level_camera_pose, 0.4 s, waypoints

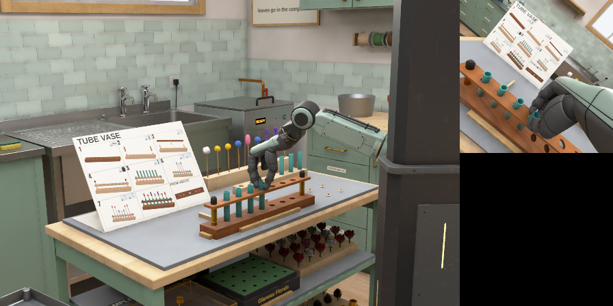R 93 466 1656, -6 100 4, -76 -7 64, 8, tips 20 41 149, 30 69 150, 8 67 149, -13 52 68. Base. Camera 592, 0 22 98, 100 1 0
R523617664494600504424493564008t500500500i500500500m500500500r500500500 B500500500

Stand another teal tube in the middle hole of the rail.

R523616664494600504424493564011t500499500i500501500m500501500
